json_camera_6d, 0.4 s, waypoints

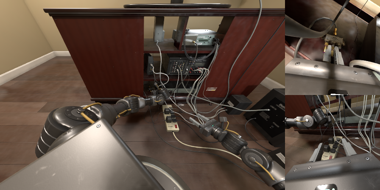R 344 147 620, -43 -39 81, 90 -29 33, 60. L 111 -37 952, -29 -13 95, 91 -33 24, 10. Head 45 41. Camera 617, 0 -75 -66
{"right": {"position": [0.344, 0.147, 0.620], "rotation": [-0.109, -0.871, -0.479, 0.898, -0.293, 0.329], "gripper": 0.060}, "left": {"position": [0.111, -0.037, 0.952], "rotation": [-0.287, -0.934, -0.213, 0.912, -0.334, 0.239], "gripper": 0.010}, "head": [0.780, 0.722]}

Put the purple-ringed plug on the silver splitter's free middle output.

{"right": {"position": [0.343, 0.147, 0.620], "rotation": [-0.109, -0.871, -0.479, 0.898, -0.293, 0.329], "gripper": 0.060}, "left": {"position": [0.111, -0.037, 0.954], "rotation": [-0.280, -0.931, -0.236, 0.906, -0.337, 0.256], "gripper": 0.000}, "head": [0.782, 0.721]}
